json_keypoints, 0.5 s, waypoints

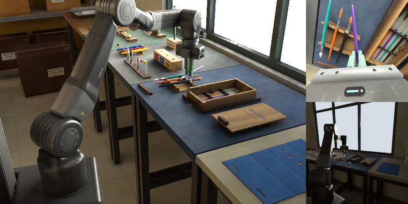R 598 356 87, 0 0 -100, 64 -77 0, 8. Base. Camera 158 -925 617, 19 88 -44, 97 -22 -2
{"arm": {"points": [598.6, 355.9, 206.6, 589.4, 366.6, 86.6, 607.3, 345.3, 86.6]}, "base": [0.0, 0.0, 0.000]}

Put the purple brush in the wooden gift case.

{"arm": {"points": [631.0, 326.8, 206.6, 621.4, 328.1, 86.6, 641.3, 326.7, 86.7]}, "base": [0.1, -0.3, 0.000]}
